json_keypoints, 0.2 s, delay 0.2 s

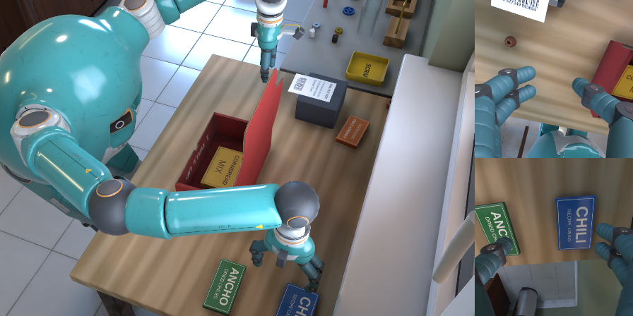R 664 -306 117, 0 0 -100, 100 -7 0, 91, tips 0 -55 145, 12 53 147, -12 53 146. L 466 191 160, 0 0 -100, 20 -98 0, 40, tips 0 29 146, 12 -28 147, -12 -28 147. Base. Camera 724 -743 1000, -21 59 -78, 94 34 0
{"right": {"points": [664.1, -306.6, 237.0, 608.2, -302.4, 117.3, 718.9, -310.3, 116.8], "thumb": [0.0, -55.0, 145.5], "index": [11.5, 52.9, 146.5], "middle": [-11.5, 53.5, 146.3]}, "left": {"points": [466.2, 191.2, 280.2, 471.8, 162.2, 160.2, 460.0, 220.8, 160.3], "thumb": [0.0, 29.2, 145.7], "index": [11.5, -27.7, 146.8], "middle": [-11.5, -27.7, 146.5]}, "base": [0.0, 0.0, 0.000]}

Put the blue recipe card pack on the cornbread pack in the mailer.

{"right": {"points": [661.5, -305.6, 239.0, 606.1, -301.5, 119.0, 716.8, -309.5, 118.9], "thumb": [0.0, -54.7, 145.5], "index": [11.5, 53.8, 146.4], "middle": [-11.5, 53.8, 146.3]}, "left": {"points": [463.7, 192.2, 281.1, 469.6, 162.9, 161.1, 457.7, 222.0, 161.2], "thumb": [0.0, 29.1, 145.8], "index": [11.5, -28.3, 146.9], "middle": [-11.5, -28.0, 146.6]}, "base": [7.6, -5.0, 0.015]}
